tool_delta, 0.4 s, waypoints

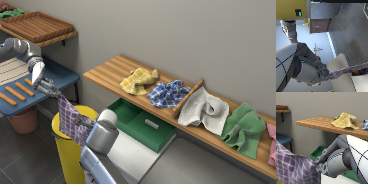R -119 620 600, -42 82 39, 43 -20 88, 0, tips 18 46 134, 28 54 136, 8 52 135, -11 47 60. L -307 585 736, 81 57 -12, 13 3 99, 0, tips 18 -45 135, 26 -56 136, 7 -51 135, -11 -46 60. Base. Camera 1637, 4 60 80, 100 -7 0

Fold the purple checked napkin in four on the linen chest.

R507497491514493493501t503522491i494487494m497489494r500500500 L525501503506492508501t503476490i497512495m498510495r500500500 B500500500
